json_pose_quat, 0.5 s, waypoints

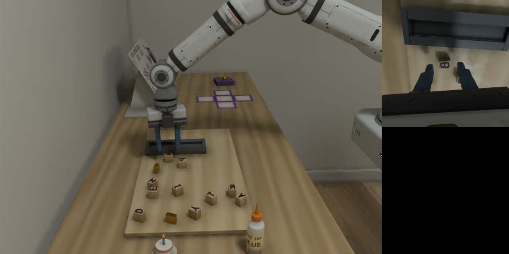R 725 -67 67, -1 0 -100, -98 -18 0, 44. Base. Camera 644 884 543, 1 -92 -40, -100 0 -2
{"arm": {"position": [0.725, -0.067, 0.067], "rotation": [0.001, 0.769, -0.639, -0.002], "gripper": 0.044}, "base": [0.000, 0.000, 0.000]}

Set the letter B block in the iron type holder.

{"arm": {"position": [0.725, -0.064, 0.038]}}
